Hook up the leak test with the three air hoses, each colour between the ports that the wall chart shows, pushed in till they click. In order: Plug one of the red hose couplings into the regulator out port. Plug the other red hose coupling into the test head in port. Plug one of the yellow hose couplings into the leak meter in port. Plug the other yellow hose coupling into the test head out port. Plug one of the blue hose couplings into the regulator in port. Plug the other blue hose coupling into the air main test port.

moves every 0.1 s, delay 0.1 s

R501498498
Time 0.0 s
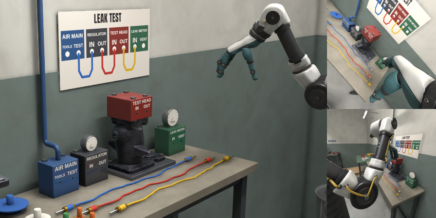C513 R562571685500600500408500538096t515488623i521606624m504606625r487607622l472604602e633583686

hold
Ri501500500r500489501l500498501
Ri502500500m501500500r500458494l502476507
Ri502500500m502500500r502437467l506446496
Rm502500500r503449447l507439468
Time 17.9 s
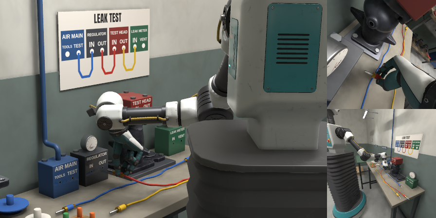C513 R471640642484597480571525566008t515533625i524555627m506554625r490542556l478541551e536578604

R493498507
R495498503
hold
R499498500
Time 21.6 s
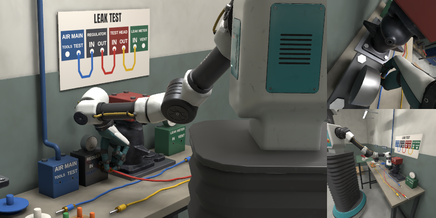C513 R460639652486597478574525562007t512536624i524557627m505557627r490543556l478542551e512574598

R487495506
R488494505
R489494504
R495496502
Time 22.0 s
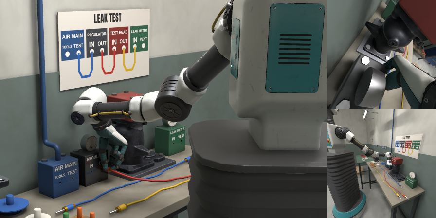C513 R459640652487597478575524562007t511536624i524557627m505558627r490543556l478542551e509572597

R501498499
R504499497
R505499496
hold
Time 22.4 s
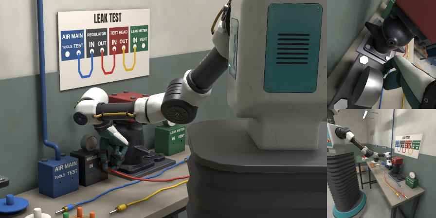C513 R460640652485597479573525563007t513535625i524557627m506557627r490543556l478542551e515575599

hold
R503499497
hold
hold
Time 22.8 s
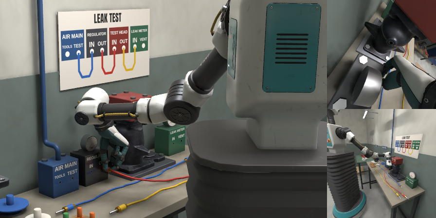C513 R460640652484597479573525563007t513535625i525557627m506557627r490543556l478542551e516575599

R503500498t508545474i493473487m498477486l500499500
Rt505525489i497489495m499491493r500499502l500499501
R502499498t502498498i500506498m500507498r500498507l501499504
Rt502488500i501516500m500513499r500498509l501499505
R503497499t502486500i500513498m500513500l501499504
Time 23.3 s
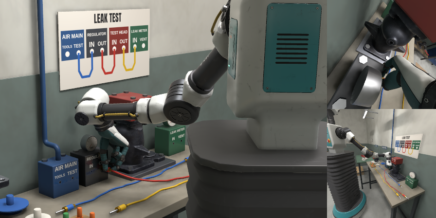C513 R460640652485597479573525563012t514534624i525560626m506561625r490541561l478541554e515575599

R503495499i499509499r500500504
R503491498t500496500i498501499m500502500l500500502
R505487496t499500500l500500502
R507482494
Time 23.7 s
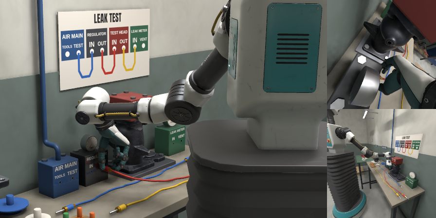C513 R461638651485597479573525563035t515522624i524571625m506571625r490540566l478540557e518575600

R509480492501499500500t500501500
R506482491503493500500
R502486492506486501500l501499501
R499489491510477501500
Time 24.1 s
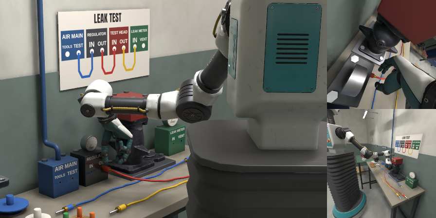C513 R463632649486597481570523568033t515523624i523571625m506571625r490540566l478540559e527576604

R498489490513470502500
R498490488514465503500
R499492487515463503500
R499494487515463503500
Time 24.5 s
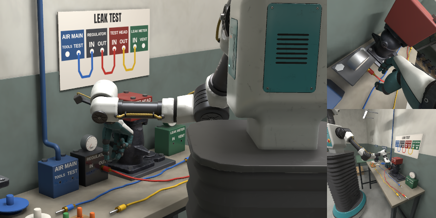C513 R462628646488599493535511593033t515523624i523571625m506571625r490540566l479539559e541578605

R498495487514463502500
R497496487513463501500
R496497487513462501500
R495499488513462500500
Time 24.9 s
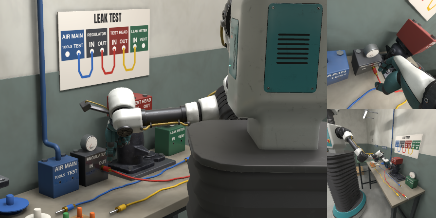C513 R462627641486599506484492598033t515523624i523571625m506571625r490540566l479539559e555576607

R495499489513462499500
R495501489513462498500
R495501490513462497500
R495503490513462497500
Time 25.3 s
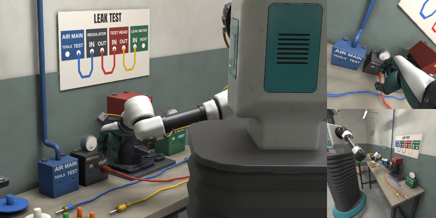C513 R460627637482597516437477574033t515523624i523571625m506571625r490540566l479539559e564568613

R496503491513462496500
R498504491512462495500
R499504492512463495500
R501504492512463495500
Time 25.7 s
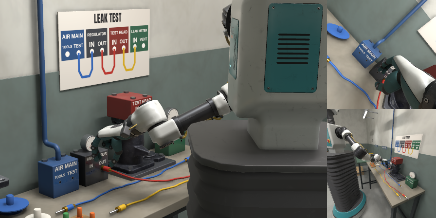C513 R459629634478595522408472527033t515523624i523571625m506571625r490540566l479539559e566559619

R503504492512463494500
R505504492512462493500
R507503492511462493500
R511502493511462493500
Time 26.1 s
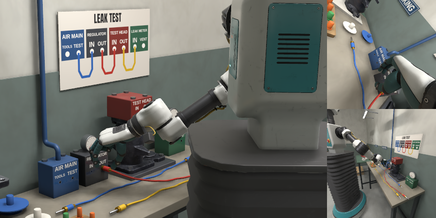C513 R460631632473593526406480473033t515523624i523571625m506571625r490540566l479539559e563551623

R513500494510462493500
R516499495510462493500
R519499497510462492500
R523499500509462492500
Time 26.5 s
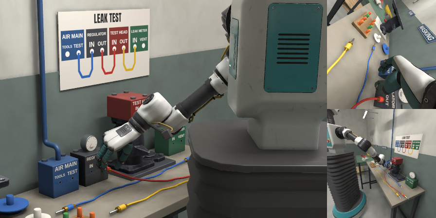C513 R465632630468591525432496427033t515523624i523571625m506571625r490540566l479539559e559543627

R527498503509462491500
R531498506509461490500
R535499508509461490500
R539499511508462489500
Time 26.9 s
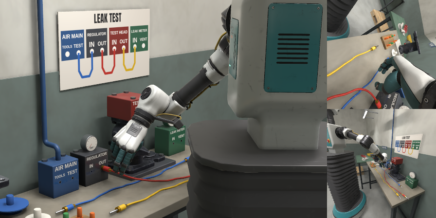C513 R476632631467592519479513403033t515523624i523571625m506571625r490540566l479539559e554538629

R542499513507463488500
R546499516505463487500
R550499519504463486500
R555498523503463485500
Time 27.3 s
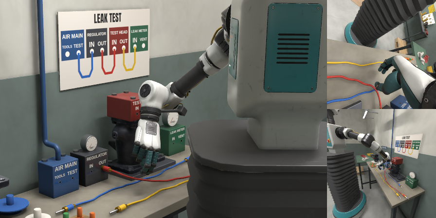C513 R493633637473596512532520408033t515523624i523571625m506571625r490540566l479539559e552536630

R556497524502464484500
R551496522500469484500
R544495519499474486500
R532496513499482490500
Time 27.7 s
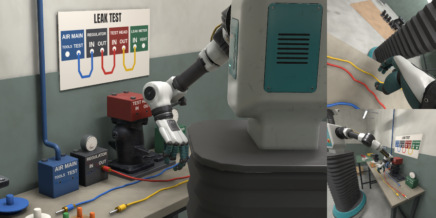C513 R514633647490599504574511433033t515523624i523571625m506571625r490540566l479539559e551536630

R522496508500488493500
R512496503500494496500
hold
hold
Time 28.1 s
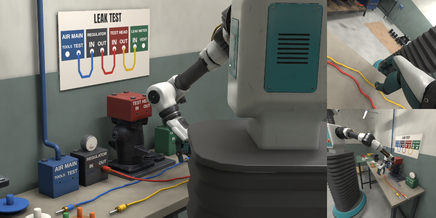C513 R522633651497600502584503445033t515523624i523571625m506571625r490540566l479539559e551535630

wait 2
R500498498
hold
B499498500
B497494500
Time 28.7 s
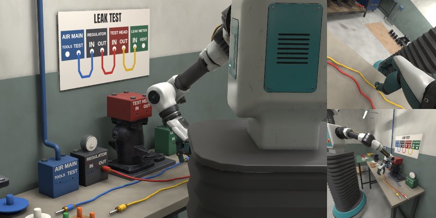C513 R522633651497600502583503445033t515523624i523571625m506571625r490540566l479539559e551535630

B495490500
B493487500
B491483499
B489479499
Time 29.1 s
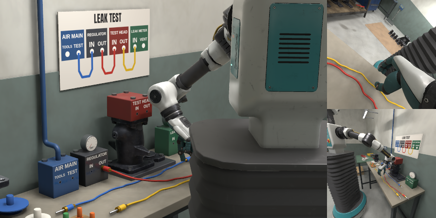C513 R524633655498600502583503445033t515523624i523571625m506571625r490540566l479539559e554536635

B487476499
B486473499
B484470499
B483468499
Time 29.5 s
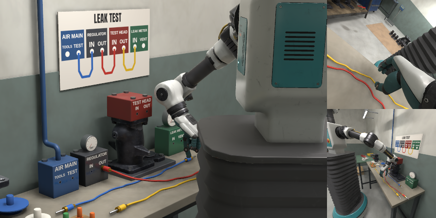C513 R530633666497600502583503445033t515523624i523571625m506571625r490540566l479539559e560536646

B482467499
B482465499
B481464499
B481463499
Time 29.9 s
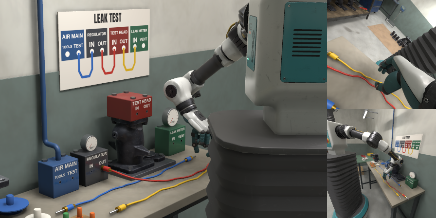C513 R538633680497600502583503444033t515523624i523571625m506571625r490540566l479539559e568535661

B481464499
B481464499
B482465499
B482466499
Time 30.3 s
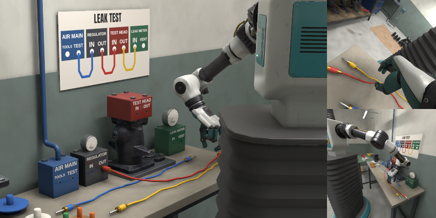C513 R546633696497600502583503444033t515523624i523571625m506571625r490540566l479539559e576535676

B483469499
B485471500
B486473500
B487476499
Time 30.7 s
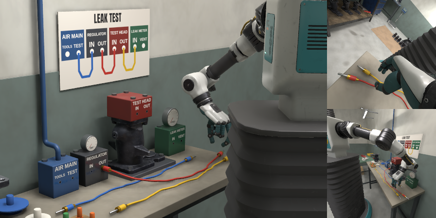C513 R552633709497600502583503444033t515523624i523571625m506571625r490540566l479539559e582535689

B489480499
B491483499
B493486500
B495490500
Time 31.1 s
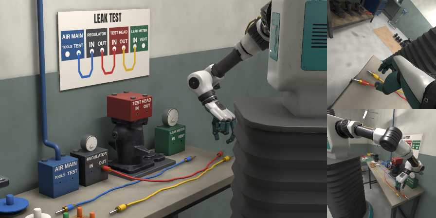C513 R557633717497600502583503444033t515523624i523571625m506571625r490540566l479539559e586535696

B498495500
hold
hold
hold
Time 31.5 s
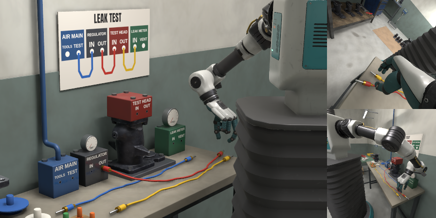C513 R558633719497600502583503444033t515523624i523571625m506571625r490540566l479539559e587535698

hold
hold
R499504501t500503500i500499500m500499500
R495510503499499499500t501514497i500494499m500494498r500500498l500500499
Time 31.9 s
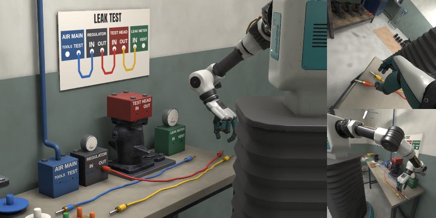C513 R558633719498600502583503444033t515523624i523571625m506570625r490540566l479539559e587537697

R491518504499498499500t500507499i500497499m500497499r500500499l500500499
R490523504499497498500t500497501i500500501m500501501l500500501
R492525502499498498500i500503501r500500501l500500501
R494523500m500502501
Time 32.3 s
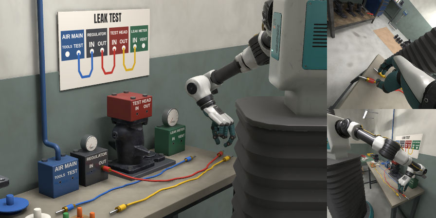C513 R555641721499600500584501446026t515528624i524568625m506568625r490540565l479539559e583554691

R497519500
R500514499
R501508499
R501503498
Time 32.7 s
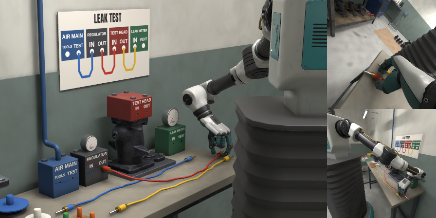C513 R554649722500600500584500446030t515524625i523569626m506569625r490540566l479539560e578560688

hold
Rt499500500
R500500499
hold
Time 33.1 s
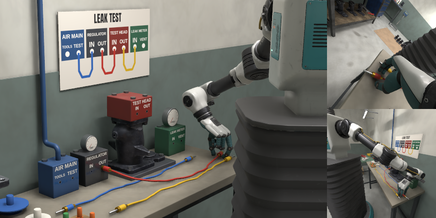C513 R554649721500600500584500446030t516524625i523569625m506569625r490540566l479539560e578560688

hold
R501499499t499505500i500495500m500495500
R501499500
Rt500506500i500494500m500495500
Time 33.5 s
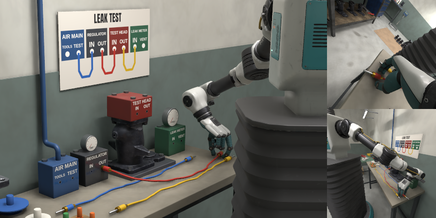C513 R554649722500600500584500446027t515526625i523567626m506567625r490540566l479539560e578560688

R501500499t501506500i500494500m500495500
Rt501506500i500494500m500495500
Rt501507500i500494500m500495500
Rt501508499i500494500m500495500
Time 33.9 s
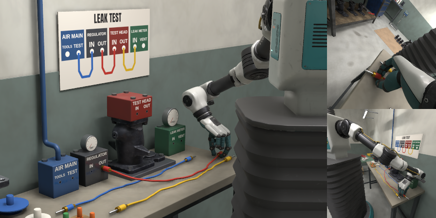C513 R553649722499600500584501447017t514529625i523560626m506560625r490540566l479539560e578560688

Rt500509499i500494500m500495500
Rt500504499i500499499m500494500
Rt501512497i499494498m500496498
Rt504531487i497485494m499488493r500500497l500500498
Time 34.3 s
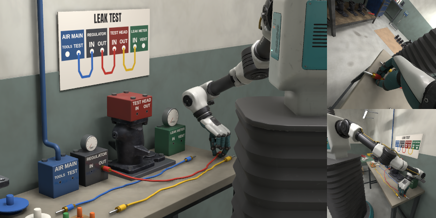C513 R554649722499600500584501446011t514531626i524557626m507556626r490540566l479539560e578560688

Rt507547475i495476489m498479487l501500497
Rt508551470i494474487m498477486r500500497
R501495498r500500497l501501497
R501487498r500500497
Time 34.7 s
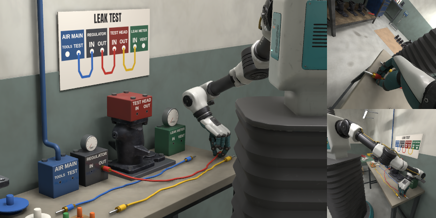C513 R554649722500600500584501446008t514533625i524556626m506555625r490540563l479539557e578560688

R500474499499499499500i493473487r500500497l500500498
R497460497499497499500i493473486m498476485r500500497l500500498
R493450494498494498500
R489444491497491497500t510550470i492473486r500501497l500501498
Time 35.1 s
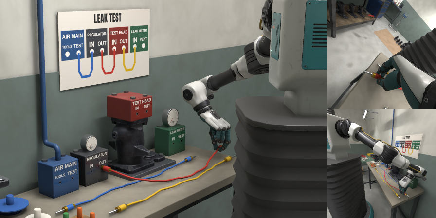C513 R553639722501600499586499449007t512534625i525556626m506556625r490540559l479540554e583550693

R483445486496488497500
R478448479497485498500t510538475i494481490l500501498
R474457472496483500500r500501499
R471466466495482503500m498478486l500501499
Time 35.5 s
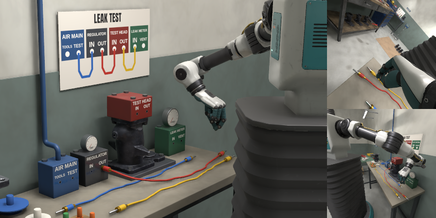C513 R546618715504600496593494465000t513548621i522545622m506553624r490541557l478541552e581534698

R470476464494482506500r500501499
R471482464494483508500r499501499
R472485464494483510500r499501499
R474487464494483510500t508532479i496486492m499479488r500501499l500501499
